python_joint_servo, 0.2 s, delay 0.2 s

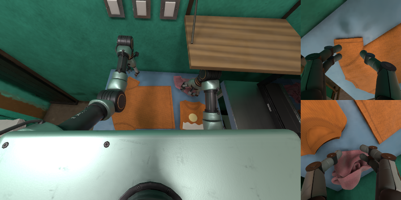R joints 6 10 113 16 -109 -46, 460 -255 87, 15 10 -98, 60 78 17, 40, tips 0 -29 145, 12 28 147, -12 28 147. L joints 41 -13 62 -10 -104 57, 612 124 102, 0 0 -100, -64 -77 0, 41, tips 0 30 146, 12 -29 147, -12 -29 147. Torso joints 756. Base. Head 0 65. Camera 115 -2 695, 42 0 -91, -1 -100 0
right.servo_j([0.099, 0.175, 1.975, 0.286, -1.904, -0.802])
right.gripper.move(0.040)
right.move_thumb(0.000, -0.029, 0.145)
right.move_index(0.012, 0.028, 0.147)
right.move_middle(-0.012, 0.028, 0.147)
left.servo_j([0.721, -0.232, 1.082, -0.183, -1.809, 0.992])
left.gripper.move(0.041)
left.move_thumb(0.000, 0.030, 0.146)
left.move_index(0.012, -0.029, 0.147)
left.move_middle(-0.012, -0.029, 0.147)
torso.move(0.756)
base.move(0.000, 0.000, 0.000)
head.move(-0.007, 1.130)

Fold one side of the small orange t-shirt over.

right.servo_j([0.207, -0.013, 1.830, 0.092, -1.928, -0.576])
left.servo_j([0.705, -0.203, 1.072, -0.159, -1.783, 0.702])
left.move_index(0.012, -0.028, 0.147)
left.move_middle(-0.012, -0.028, 0.147)
